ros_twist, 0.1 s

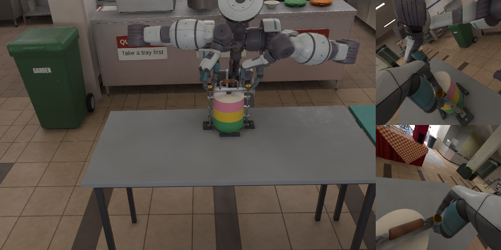R 653 -175 232, 4 -1 -100, 72 -70 3, 11, tips 20 37 152, 24 80 154, 9 56 79. L 653 10 232, -2 -11 -99, 24 96 -12, 12, tips 22 -36 153, 23 -81 155, 9 -56 79. Camera 2251 -184 1001, -85 -6 -53, -4 100 -4

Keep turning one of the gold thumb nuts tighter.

right_twist: {linear: {x: 0.000, y: 0.001, z: 0.000}, angular: {x: 0.00, y: 0.01, z: -0.54}}
right_gripper: {position: 0.000}
right_thumb: {thumb_x: 0.013, thumb_y: 0.006, thumb_z: 0.010}
right_index: {index_x: 0.000, index_y: 0.000, index_z: 0.000}
right_middle: {middle_x: 0.000, middle_y: 0.000, middle_z: 0.000}
left_twist: {linear: {x: 0.000, y: 0.001, z: 0.000}, angular: {x: 0.00, y: 0.00, z: -0.75}}
left_gripper: {position: 0.000}
left_thumb: {thumb_x: 0.000, thumb_y: 0.000, thumb_z: 0.000}
left_index: {index_x: 0.000, index_y: 0.000, index_z: 0.000}
left_middle: {middle_x: 0.000, middle_y: 0.000, middle_z: 0.000}
